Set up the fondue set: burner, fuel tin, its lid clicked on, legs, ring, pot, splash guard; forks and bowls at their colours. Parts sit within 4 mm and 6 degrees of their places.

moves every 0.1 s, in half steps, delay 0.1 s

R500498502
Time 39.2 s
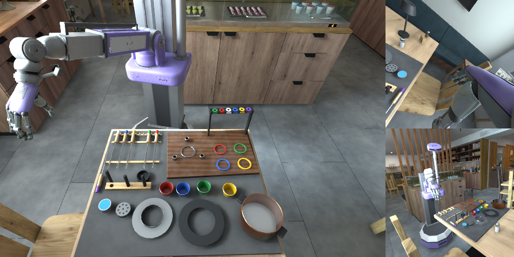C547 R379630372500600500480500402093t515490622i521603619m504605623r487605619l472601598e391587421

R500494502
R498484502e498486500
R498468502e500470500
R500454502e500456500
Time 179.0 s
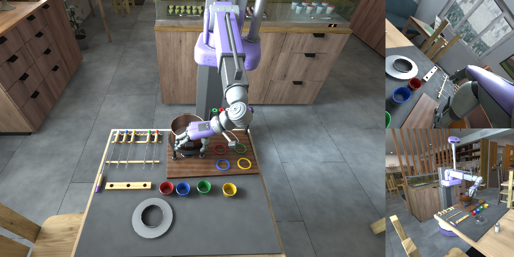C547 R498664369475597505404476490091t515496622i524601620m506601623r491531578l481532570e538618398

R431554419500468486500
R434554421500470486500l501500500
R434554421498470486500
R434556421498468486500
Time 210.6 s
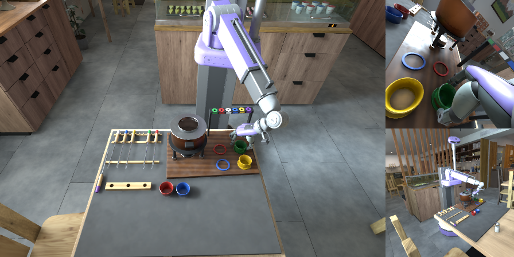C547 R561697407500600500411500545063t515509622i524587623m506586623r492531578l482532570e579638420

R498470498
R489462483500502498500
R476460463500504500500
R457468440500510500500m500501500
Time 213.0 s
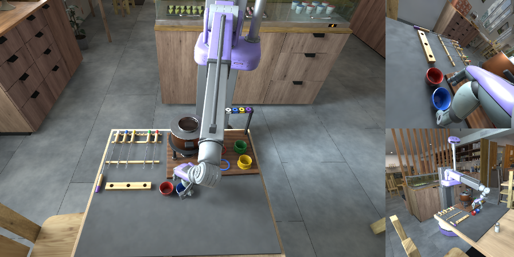C547 R495694353500600500438500579070t515505622i524590623m506590623r492531578l482532570e518638358

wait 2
R500508500498500500500
R500520500
R500526500
R500526502
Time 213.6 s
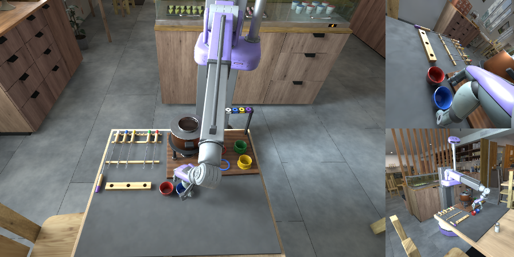C547 R495697353500600500438500579070t515505622i524590623m506590623r492531578l482532570e518641358

R500522502
R498516502
R498506502
hold
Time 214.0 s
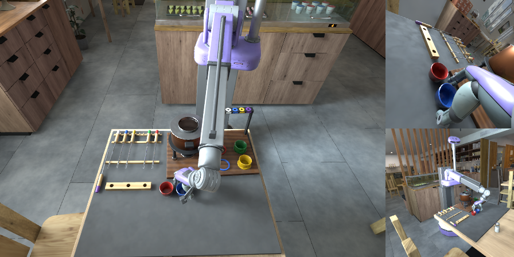C547 R495702353500600500438500579070t515505622i524590623m506590623r492531578l482532570e518644358

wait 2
Rt500503500i500498500m500497500
Rt500505500i500496500m500495500
Ri500495500
Rt500503500i500494500m500495500
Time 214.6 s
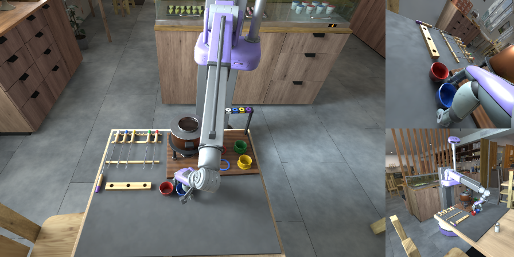C547 R495702353500600500438500579062t515509622i524586623m506586623r492531578l482532570e518644358

Rt500502500i500494500m500495500
Rt500502500i500494500m500495500
Rt500503500i500494500m500495500
Rt500503500i500494500m500495500
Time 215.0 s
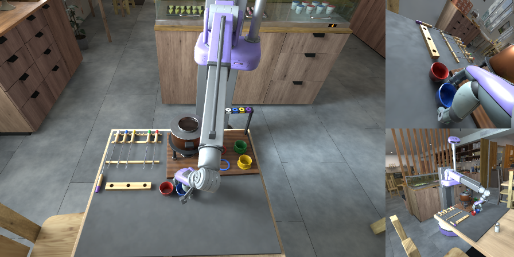C547 R495702353500600500438500579053t515512622i524579623m506580623r492531578l482532570e518644358

Rt500504500i500495500m500495500
Rt500504500i500498500m500495500
Rt500499500i500501500m500495500
Rt500503500i500498500m500498500
Rt501511498i499495499m500496498r500499497l501500499
